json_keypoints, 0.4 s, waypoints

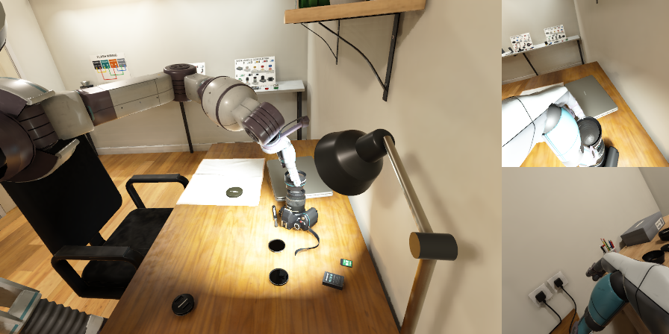R 460 -577 916, 88 32 -35, 39 -90 17, 119, tips 21 -14 152, 30 130 154, 6 130 155. L 766 246 920, 30 -12 -95, -12 -99 9, 42, tips 22 -15 153, 21 -99 154, 9 -56 78. Base. Camera 571 -462 1348, 7 88 -47, 99 -13 -9
{"right": {"points": [354.7, -614.8, 958.5, 433.1, -513.9, 904.6, 487.8, -639.5, 928.2], "thumb": [21.3, -13.6, 151.9], "index": [29.9, 129.6, 153.6], "middle": [5.8, 130.3, 154.5]}, "left": {"points": [729.5, 260.0, 1033.1, 762.4, 215.2, 922.3, 769.5, 276.5, 917.0], "thumb": [21.5, -15.5, 153.1], "index": [21.3, -99.4, 154.3], "middle": [8.5, -56.2, 78.3]}, "base": [0.0, 0.0, 0.000]}

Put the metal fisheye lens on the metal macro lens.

{"right": {"points": [354.5, -614.8, 958.6, 432.9, -513.9, 904.7, 487.5, -639.4, 928.3], "thumb": [21.2, -13.5, 151.9], "index": [30.0, 129.5, 153.6]}, "left": {"points": [732.4, 259.5, 1026.2, 766.9, 221.2, 915.4, 772.3, 267.4, 911.0], "thumb": [22.5, -28.2, 152.1], "index": [22.7, -87.0, 153.4], "middle": [8.5, -55.5, 78.9]}, "base": [-0.1, -0.2, 0.000]}
